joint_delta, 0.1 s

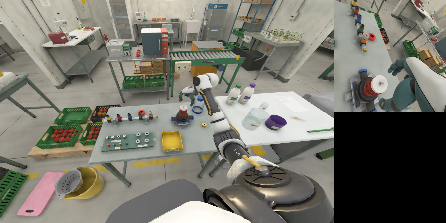R joints 32 31 90 48 -89 -24, 551 -369 181, 0 0 -100, 88 48 0, 65, tips 15 7 124, 24 87 125, 6 87 125, -10 41 66, -22 39 59. Torso joints 462. Base. Head -22 46. Camera 67 -35 685, 64 -26 -72, -38 -93 0

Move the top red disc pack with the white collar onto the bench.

R487470469472536475501t500499500i500501500m500501500r500500500l501500499 B500500500
